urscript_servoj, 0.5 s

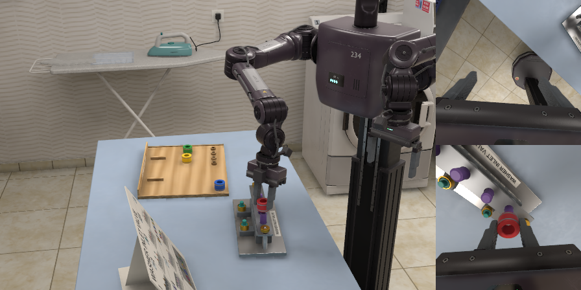R joints 88 6 -102 74 -74 -5 151, 529 23 999, 13 2 -99, -13 99 0, 36. L joints -11 129 16 119 -70 33 135, 401 348 1196, 0 0 -100, 0 -100 0, 110. Torso joints 853. Base. Camera 1603 1032 1861, -60 -68 -42, -74 67 -2
servoj([1.5408, 0.1127, -1.7730, 1.2997, -1.2966, -0.0948, 2.6330]) # right
rq_move(171) # right
servoj([-0.1924, 2.2588, 0.2730, 2.0821, -1.2173, 0.5843, 2.3558]) # left
rq_move(0) # left
set_torso([0.853])
set_base([0.000, 0.000, 0.0000])

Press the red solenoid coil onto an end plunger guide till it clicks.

servoj([1.5326, 0.0973, -1.7743, 1.2828, -1.2904, -0.0994, 2.6322]) # right
rq_move(193) # right
servoj([-0.1920, 2.2582, 0.2726, 2.0819, -1.2173, 0.5846, 2.3548]) # left
set_base([0.000, 0.000, 0.0001])
